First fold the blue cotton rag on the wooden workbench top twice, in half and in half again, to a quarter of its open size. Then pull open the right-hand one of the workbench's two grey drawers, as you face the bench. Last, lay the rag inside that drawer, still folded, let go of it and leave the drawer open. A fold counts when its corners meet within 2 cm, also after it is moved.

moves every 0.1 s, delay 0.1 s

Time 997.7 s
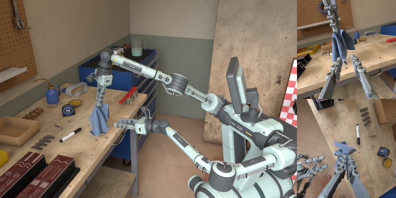C526 R437646530476597503440483578002e530619522 L462671522412518544544500590030e562666424

hold
L495497503500500500486
L491493506
L489492507
L488493506
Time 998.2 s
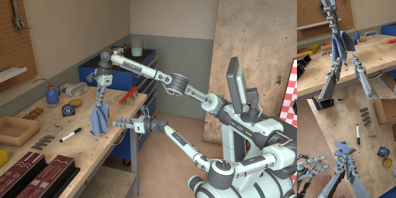C526 R437646530476597503440483578002e530619522 L460670524412518544544500590029e561664426

L487495506
L488497507
L488499506
L488501506
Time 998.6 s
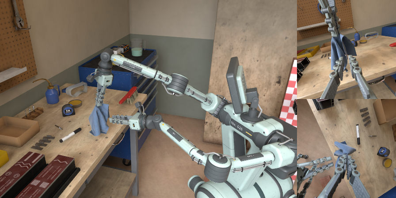C526 R437646530476597503440482578002e530619522 L455667526412518544544500590016e559662431

L488502506
L488502506
L489502505
L491502505
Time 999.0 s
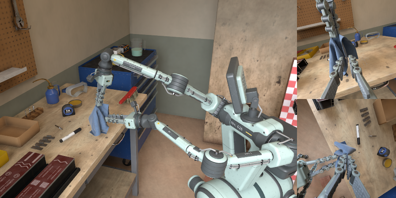C526 R437646530476597503440482578002e530619522 L449668529412518544544500590016e557661437

L494501502
hold
L500500500
L500500500500500500484
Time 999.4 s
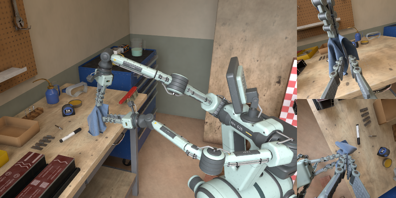C526 R437646530476597503440482578002e530619522 L446669530412518544544500590016e556661440

hold
hold
hold
hold
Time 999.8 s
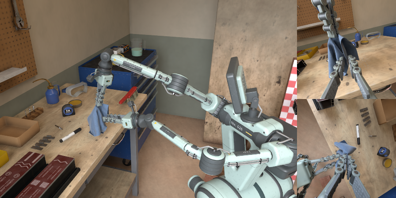C526 R437646530476597503440483578002e530619522 L446669530412518544544500590011e556661440

hold
hold
hold
hold
